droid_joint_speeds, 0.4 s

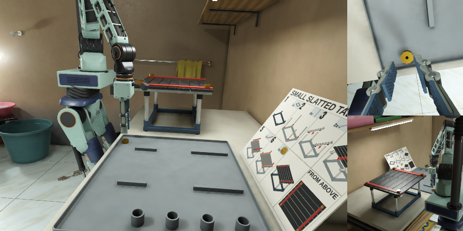R joints 72 43 21 109 -26 33 -38, 296 -377 74, 0 1 -100, 8 -100 -1, 36. Torso joints 418. Base. Camera 506 -1170 362, -2 96 -28, 100 4 5

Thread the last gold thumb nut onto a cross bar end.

[0.00, 0.02, -0.01, -0.01, -0.01, -0.01, 0.00, 0.74, 0.000, 0.000, 0.000, 0.000]
